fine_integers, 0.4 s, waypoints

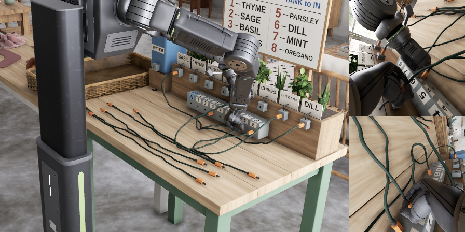R 513 -220 32, 45 -23 -86, 0 97 -26, 0, tips 16 32 91, 16 46 92, 6 38 53, -9 37 47, -18 35 43. L 552 -159 119, 30 24 -92, 0 97 25, 0, tips 16 -32 90, 16 -46 91, 6 -38 53, -9 -36 47, -19 -35 42. Base. Camera -811 -1364 826, 60 69 -39, 76 -64 4
51347,-22006,3154,-840,26493,-3492,0,1585,3249,9052,1581,4647,9225,553,3841,5289,-864,3680,4666,-1836,3519,4282,55232,-15886,11908,508,28130,3606,0,1590,-3225,8961,1612,-4597,9139,554,-3760,5274,-865,-3625,4706,-1890,-3484,4216,0,0,0

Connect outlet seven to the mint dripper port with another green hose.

52556,-22009,3236,-779,26458,-3483,31,1916,5463,7374,2090,2525,7511,554,3839,5298,-878,3662,4670,-1790,3479,4278,56339,-15649,11776,479,28117,3621,44,1821,-5339,7571,2008,-2643,7613,552,-3758,5283,-869,-3627,4715,-1818,-3551,4227,0,0,0
